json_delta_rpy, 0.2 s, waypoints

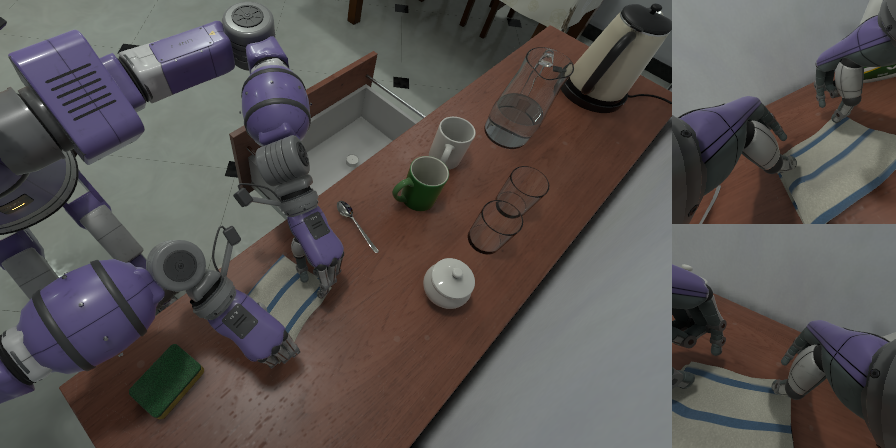R 583 201 883, 22 25 -94, 97 0 23, 16, tips 15 25 124, 15 69 125, 7 44 74, -10 40 66. L 542 303 886, 23 -22 -95, -97 3 -24, 17, tips 15 -24 125, 15 -70 126, 6 -43 74, -10 -40 66. Camera 728 101 1545, -32 41 -85, 70 71 8

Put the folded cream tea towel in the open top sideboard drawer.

{"right": {"position": {"x": -0.8, "y": 6.1, "z": -14.0}, "rotation": {"roll": 0.0, "pitch": -0.3, "yaw": 0.4}, "grip": 0.18, "thumb": {"thumb_x": 0.1, "thumb_y": -0.6, "thumb_z": 0.0}, "index": {"index_x": -0.3, "index_y": 0.7, "index_z": 0.0}, "middle": {"middle_x": -0.1, "middle_y": -0.3, "middle_z": -0.8}, "ring": {"ring_x": 0.0, "ring_y": 0.2, "ring_z": -0.6}}, "left": {"position": {"x": -2.2, "y": -3.8, "z": -17.0}, "rotation": {"roll": 0.0, "pitch": 0.2, "yaw": -1.1}, "thumb": {"thumb_x": -0.2, "thumb_y": -0.1, "thumb_z": 0.0}, "index": {"index_x": -0.9, "index_y": 0.4, "index_z": -0.1}, "middle": {"middle_x": -0.1, "middle_y": 0.0, "middle_z": 0.1}, "ring": {"ring_x": 0.0, "ring_y": 0.1, "ring_z": 0.0}}}
